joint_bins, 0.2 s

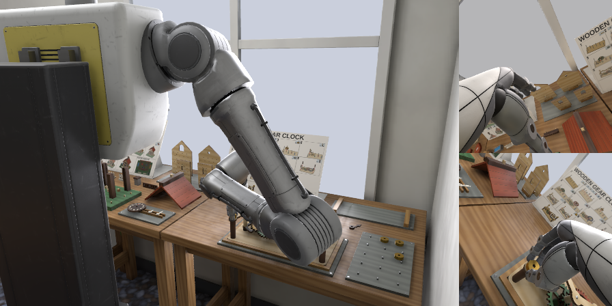R joints -8 38 -46 127 -8 -61 44, 403 -186 94, 6 2 -100, 96 27 6, 13, tips 16 35 134, 27 64 135, 7 65 135, -11 46 60. L joints 79 66 -88 122 47 -65 87, 649 202 370, 0 0 -100, -100 0 0, 104, tips 9 10 133, 25 -112 135, 6 -113 135, -11 -113 131. Torso joints 911. Base. Camera -565 -525 607, 90 32 -29, 33 -94 -2

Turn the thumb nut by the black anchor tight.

128 128 128 128 128 128 128 27 129 107 136 130 138 132 128 137 132 128 128 128 128 128 128 128 128 128 128 255 128 128 128 128 128 128 128 128 128 128 128 128 128 128 128 128
